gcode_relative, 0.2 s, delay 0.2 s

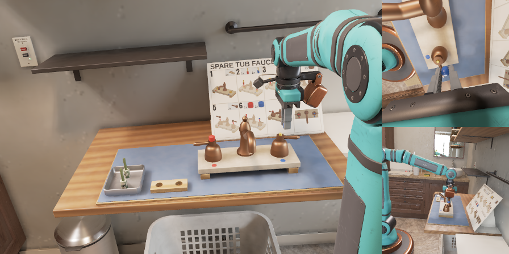R 582 -86 907, 0 -1 -100, 99 -14 0, 18. Camera -289 292 1364, 90 -8 -44, -14 -99 -9

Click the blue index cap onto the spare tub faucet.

G91 G1 X-0.2 Y0.6 Z-0.4 A0.0 B0.0 C0.0 S0.0
